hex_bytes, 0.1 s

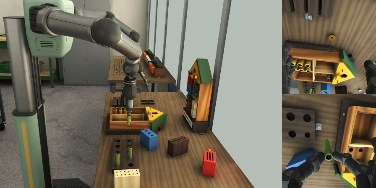R -45 497 1139, -3 100 8, -26 -9 96, 10, tips 0 -16 145, 23 80 144, 0 13 146, -23 81 144. L -18 477 1530, 4 95 -30, 99 0 15, 126, tips 0 75 145, 23 -74 147, 0 -74 147, -23 -74 147. Base. Camera 659, 1 33 94, 100 -4 0

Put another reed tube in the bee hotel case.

77B9067FF800800800FFF800800800800800800800800800800800800800800800800800800000800800800800800800800800800800800800800800800
